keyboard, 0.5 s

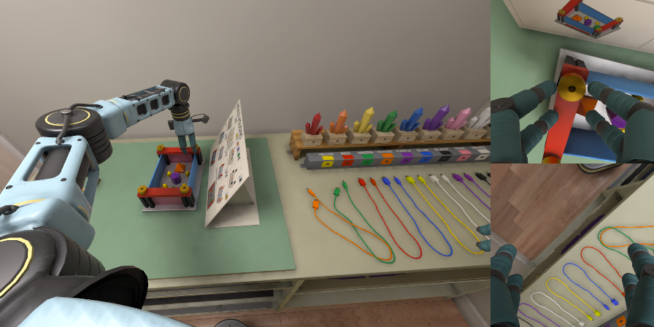R 473 330 104, 0 100 0, -76 0 65, 112, tips 19 -66 131, 19 66 131, -19 66 131, -19 -66 131. L -217 488 577, 0 100 0, 25 0 -97, 31, tips 18 23 131, 19 -24 131, -19 -23 131, -19 23 131. Base. Head 27 45. Camera 604, 0 71 71, 100 0 0

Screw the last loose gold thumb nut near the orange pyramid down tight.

L> d17 s11 q64
